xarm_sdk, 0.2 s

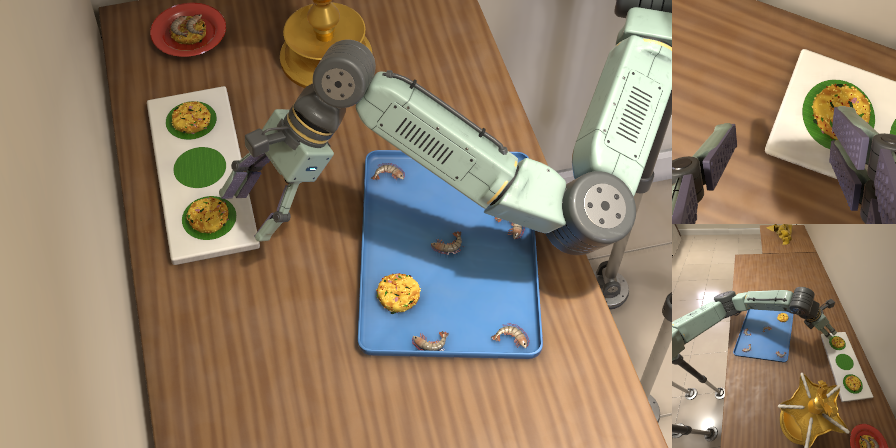R 809 241 897, 55 21 -81, 47 -88 9, 68. Base. Camera 695 1162 2106, 0 -59 -81, -100 5 -4
arm.set_servo_cartesian([809.5, 240.7, 897.4, 173.3, -35.7, 31.9])
arm.set_gripper_position(485)
base.move(0.0, 0.0, 0.0)

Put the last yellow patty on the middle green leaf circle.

arm.set_servo_cartesian([746.1, 272.2, 901.4, 173.7, -34.8, 42.1])
base.move(-0.2, 0.2, 0.0)
